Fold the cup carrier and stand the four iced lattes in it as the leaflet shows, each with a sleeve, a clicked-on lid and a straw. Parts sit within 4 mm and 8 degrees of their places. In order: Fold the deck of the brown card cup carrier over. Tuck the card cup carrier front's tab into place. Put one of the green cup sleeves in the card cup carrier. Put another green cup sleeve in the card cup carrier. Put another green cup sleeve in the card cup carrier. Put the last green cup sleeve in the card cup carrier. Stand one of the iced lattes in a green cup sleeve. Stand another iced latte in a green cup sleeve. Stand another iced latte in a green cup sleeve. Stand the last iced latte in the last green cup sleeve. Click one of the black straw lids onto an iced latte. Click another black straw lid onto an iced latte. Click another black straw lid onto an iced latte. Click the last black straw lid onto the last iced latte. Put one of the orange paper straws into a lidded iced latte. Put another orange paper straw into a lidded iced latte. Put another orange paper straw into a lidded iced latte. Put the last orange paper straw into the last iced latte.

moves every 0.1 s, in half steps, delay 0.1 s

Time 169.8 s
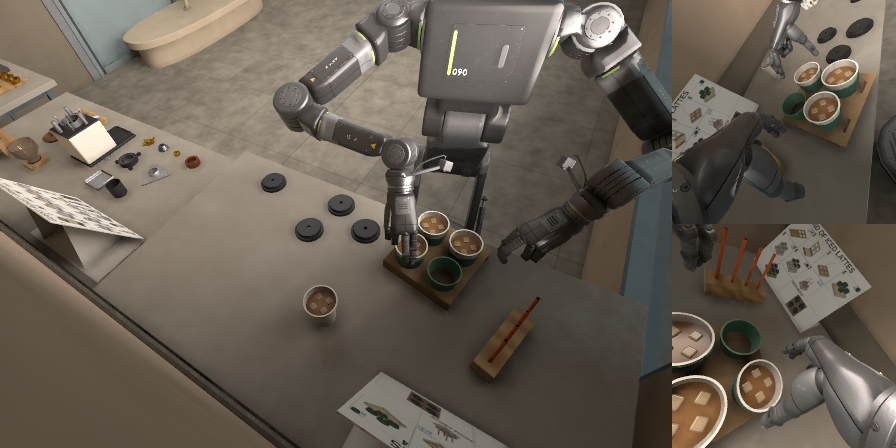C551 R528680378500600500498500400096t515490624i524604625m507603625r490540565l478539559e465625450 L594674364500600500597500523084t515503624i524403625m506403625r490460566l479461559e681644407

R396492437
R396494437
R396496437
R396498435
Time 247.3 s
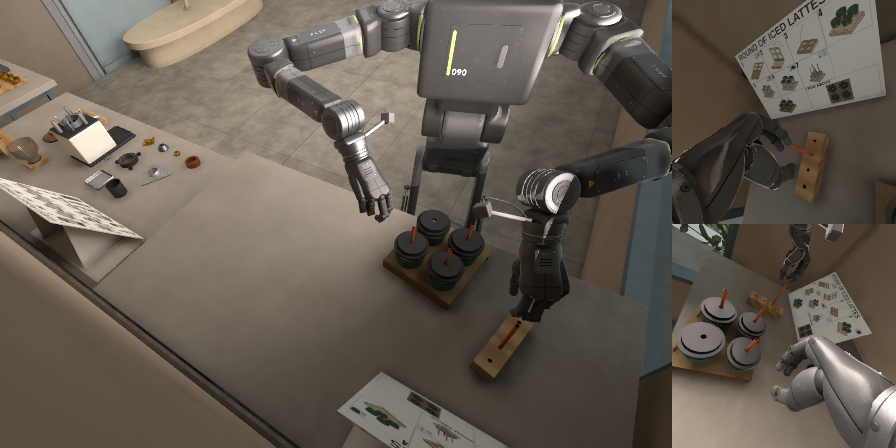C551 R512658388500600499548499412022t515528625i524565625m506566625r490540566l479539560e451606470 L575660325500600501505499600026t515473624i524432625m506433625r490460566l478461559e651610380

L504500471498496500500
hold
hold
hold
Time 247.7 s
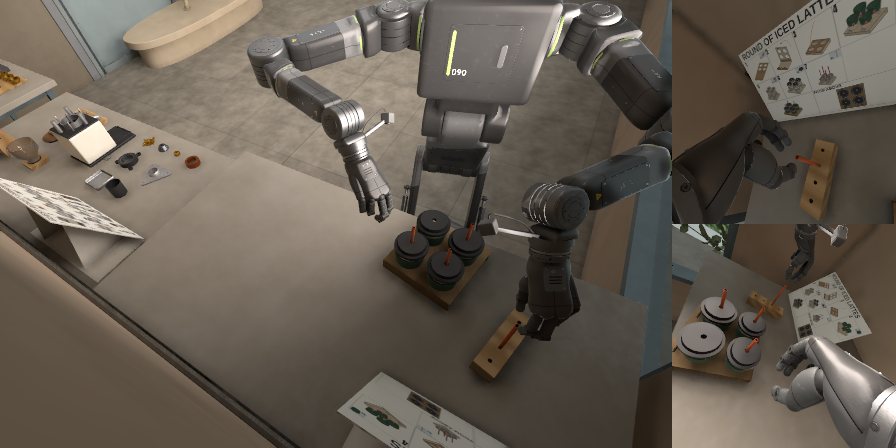C551 R512658388500600500548499412022t515528625i524565625m506566625r490540566l479539560e451606470 L575661319500600500502500600026t515473624i524432625m506433625r490460566l478461559e647611379

hold
L498516502500502500500
L497532503
L499546504
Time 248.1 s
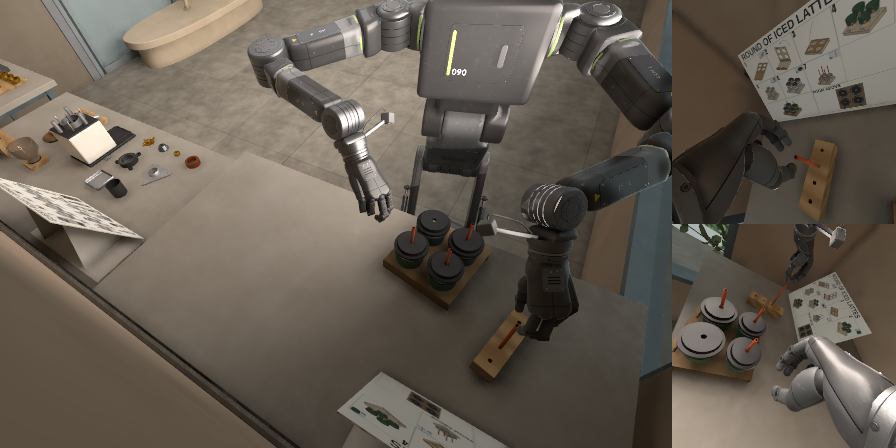C551 R512658388500600499548499412022t515528625i524565625m506566625r490540566l479539560e451606470 L575663319500600500503500600026t515473624i524432625m506433625r490460566l478461559e647611380

L502546502
L502540502
L502528502
L502514502
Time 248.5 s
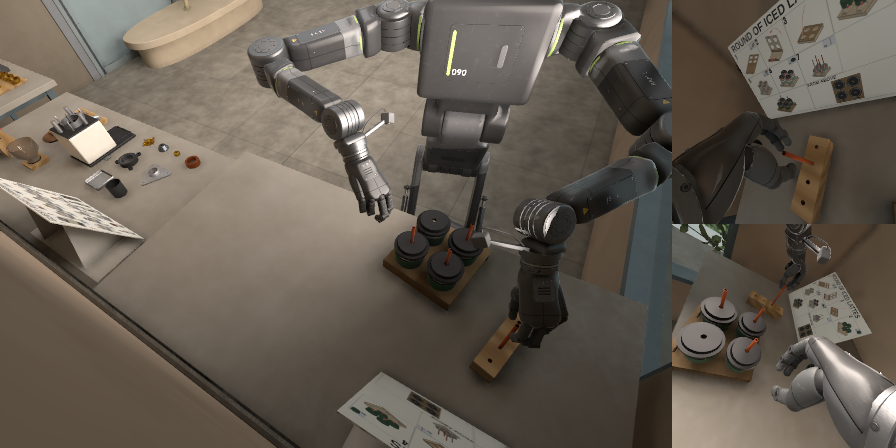C551 R512658388500600500548499412022t515528625i524565625m506566625r490540566l479539560e451606470 L575671319500600501503499600026t515473624i524432625m506433625r490460566l478461559e646616380

L502504502
hold
Lt500497500i500501500m500502500
Lt500495500i500504500m500504500
Lm500504500
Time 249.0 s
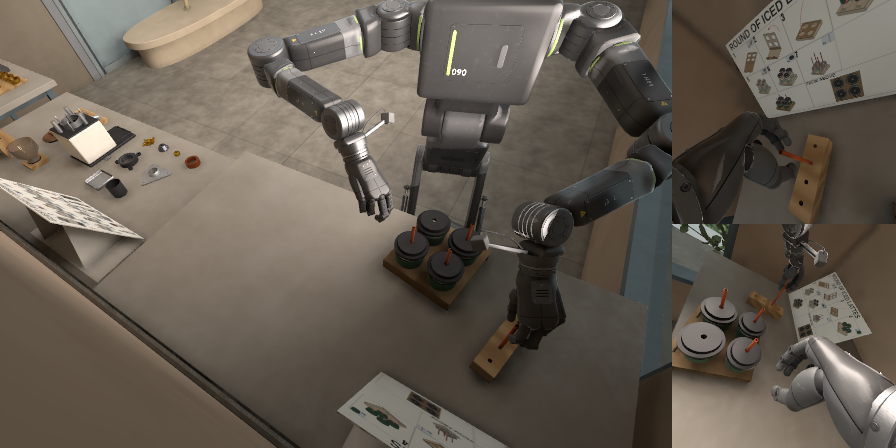C551 R512658388500600500548499412022t515528625i524565625m506566625r490540566l479539560e451606470 L575673319500600500503500600024t515472624i524433625m506434625r490460566l478461559e646617380

Lt500496500i500504500m500505500
Lt500496500i500504500m500505500
Li500504500m500505500
Lt500496500i500504500m500505500
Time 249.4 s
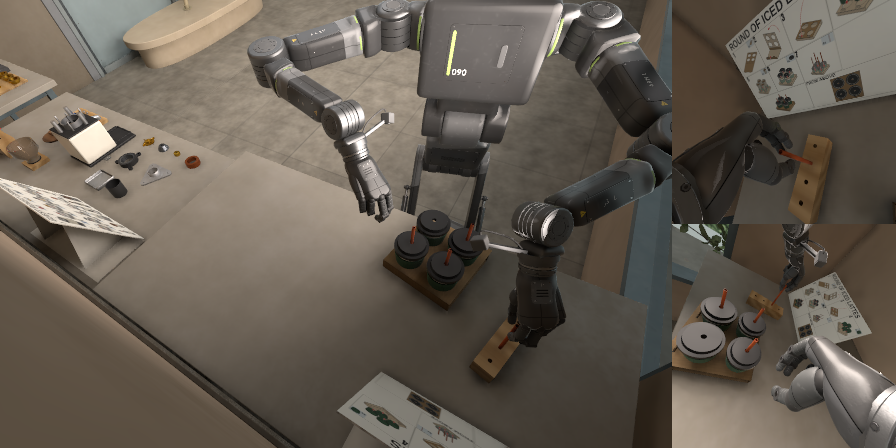C551 R512658388500600500548499412022t515528625i524565625m506566625r490540566l479539560e451606470 L575673319500600500503500600013t515467624i524438625m506440625r490460566l478461559e646617380

Lt500496500i500504500m500505500
Lt500496500i500504500m500505500
Lt500496500i500504500m500505500
Lt500496500i500504500m500504500
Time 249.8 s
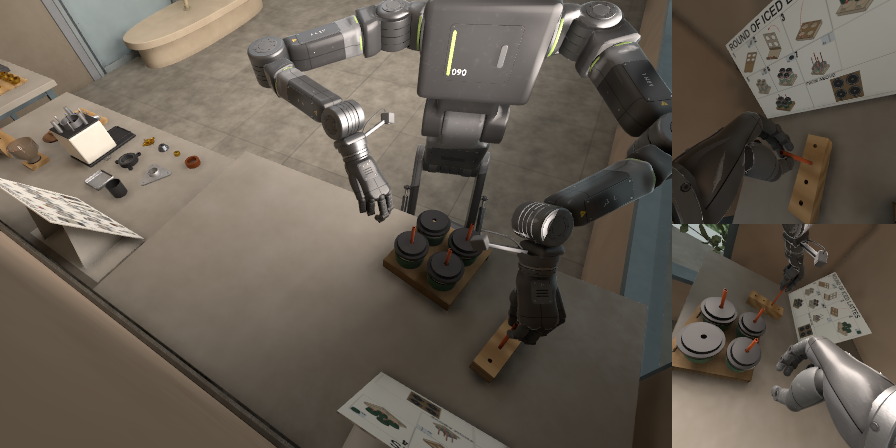C551 R512658388500600500548499412022t515528625i524565625m506566625r490540566l479539560e451606470 L575673319500600500503500600003t515463624i524443625m506446625r490460566l478461559e646617380

Lt500496500i500504500m500503500
Lt500499500i499501500m500501500
Lt500499499r500499499
L502494502m500500499l501500499
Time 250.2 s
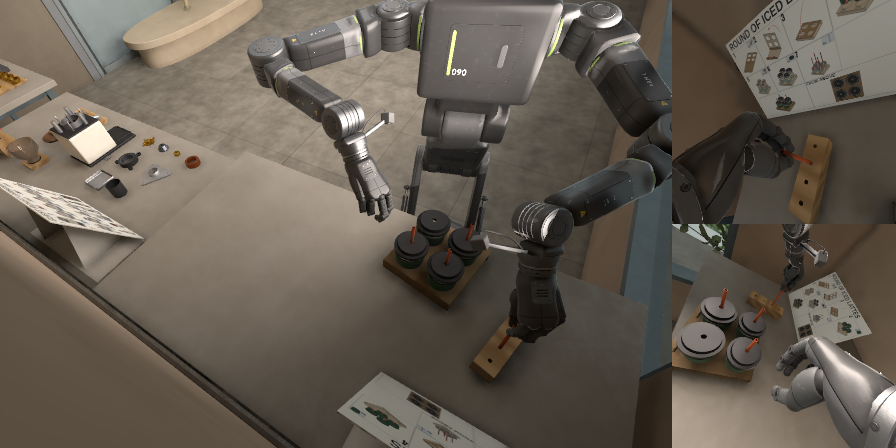C551 R512658388500600500548499412022t515528625i524565625m506566625r490540566l479539560e451606470 L575673319500600500503500600000t515461625i524445626m506449626r490460566l478461559e646617380

L502472502
L502444502r500500499e505470495
L501416504498502500500e509456494
L499402513500504500500
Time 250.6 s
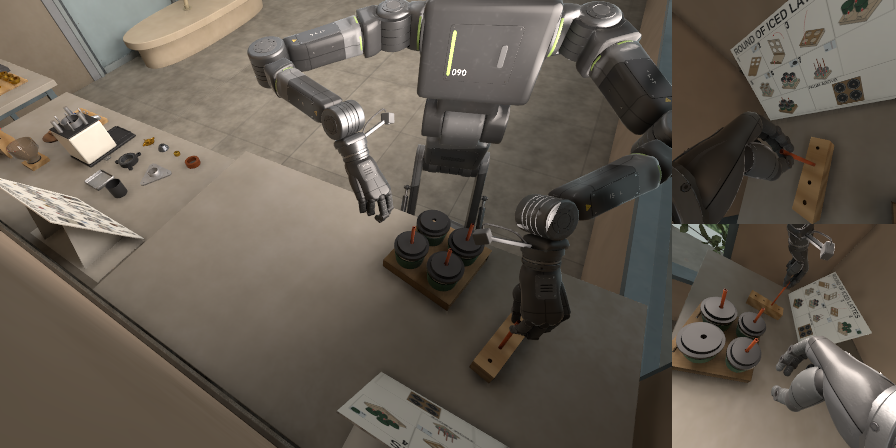C551 R512658388500600500548499412022t515528625i524565625m506566625r490540566l479539560e451606470 L575666319500600500503500600000t515461624i524444626m506448625r490460565l479461558e647615380

L490406537500510500500
L482424565500514500500
L475444591500518500500
L472458606500520500500e515484501
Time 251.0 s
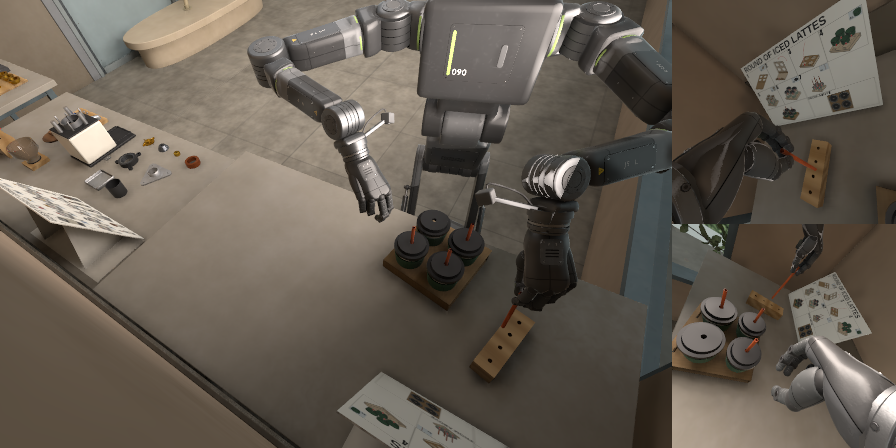C551 R512658388500600500548499412022t515528625i524565625m506566625r490540566l479539560e451606470 L572650328500600499510500599000t515461624i524444626m506449625r490460564l479461558e649607379

L468472614500522500500e508486500
L467482618502522500500e502492500
L467488618502522500500e489496498
L468492616502522500500e485498497
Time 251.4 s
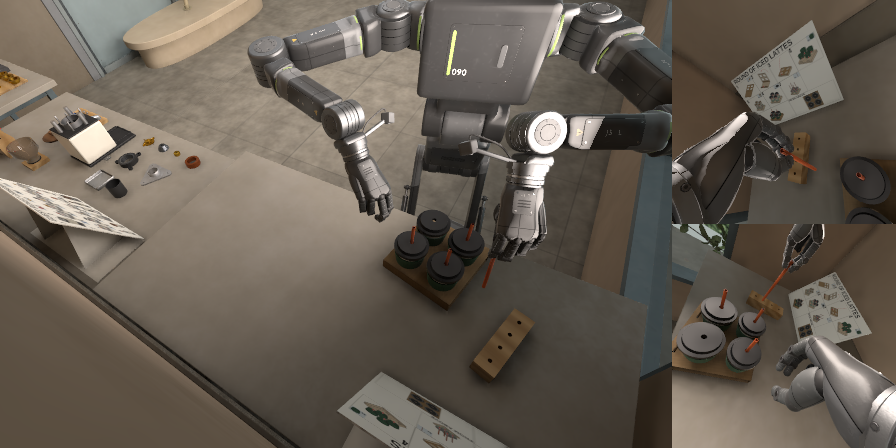C551 R512658388500600499548499412022t515528625i524565625m506566625r490540566l479539560e451606470 L566645350500600499524501597000t515461624i524444626m506449625r490460564l479461558e651604379

L467494618502524500500e481502496
L467496618502524502500m500499500e471500496
L468498618500522502500
L468500618500520500500
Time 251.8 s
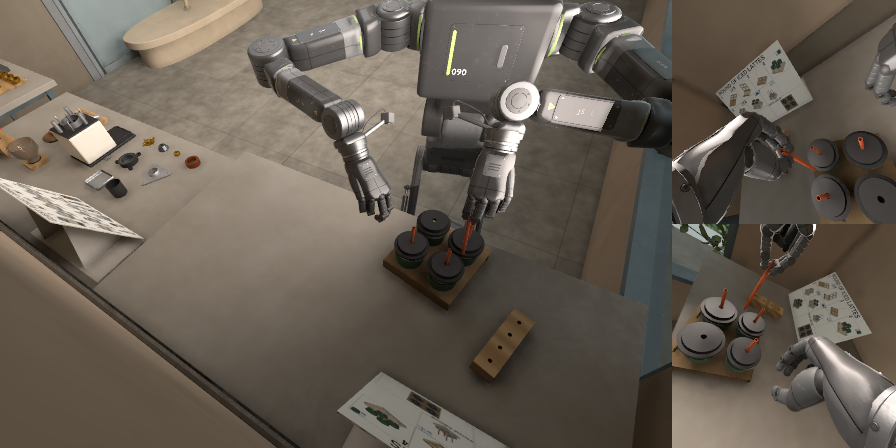C551 R512658388500600499548499412022t515528625i524565625m506566625r490540566l479539560e451606470 L559644372500600500539500592000t515461624i524444626m506448625r490460564l479461558e648604379

L469498611502518500500
L470498607502518500500
L478498585502514500500
L485498563500510500500
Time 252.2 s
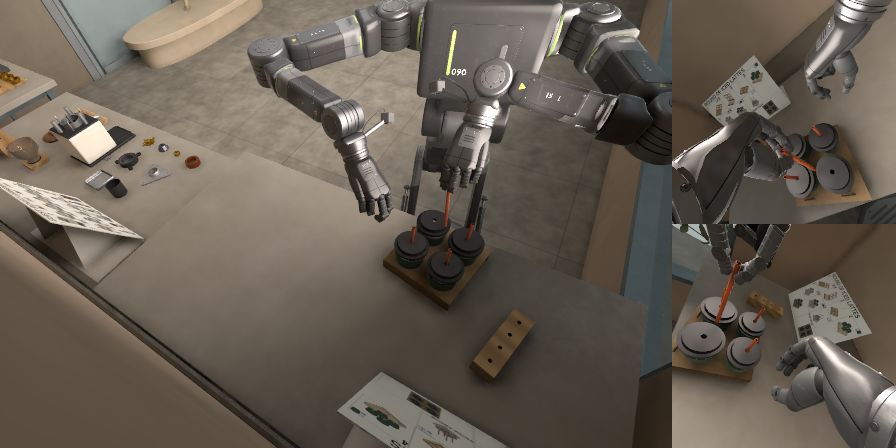C551 R512658388500600500548499412022t515528625i524565625m506566625r490540566l479539560e451606470 L553644393500600500550500587000t515461624i524444626m506448625r490460564l479461558e637605378

L495498532
Le492494500
hold
L502498502
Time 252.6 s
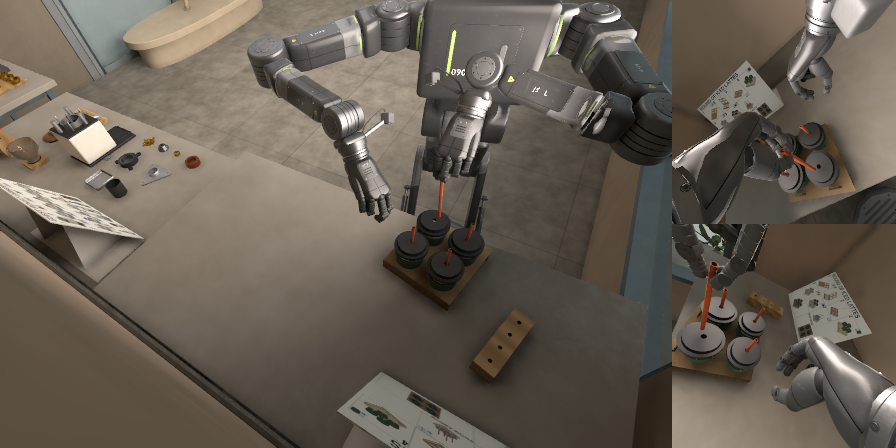C551 R512658388500600500548499412022t515528625i524565625m506566625r490540566l479539560e451606470 L551644399500600500553500585000t515461624i524444626m506448625r490460564l479461558e632605378

hold
hold
hold
L504504501501500506500
L506508501501500512500
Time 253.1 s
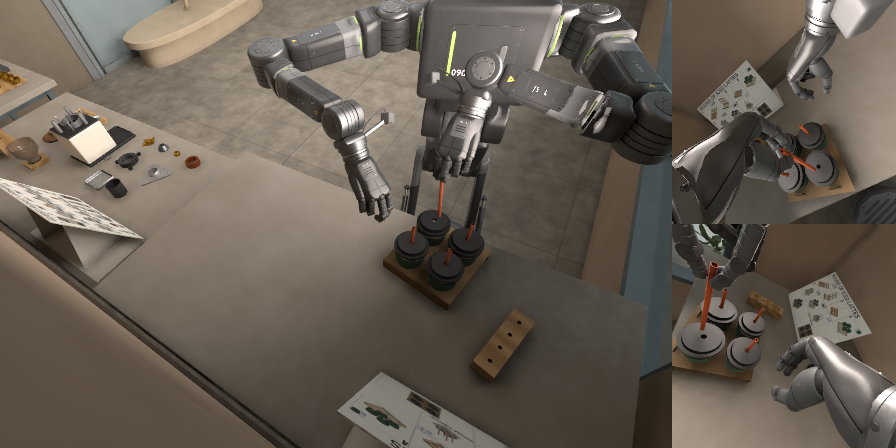C551 R512658388500600499548499412022t515528625i524565625m506566625r490540566l479539560e451606470 L551644399500600500553500585000t515461624i524444626m506448625r490460564l479461558e631604378

L508508500501500514500
L509506502501500512500
hold
hold
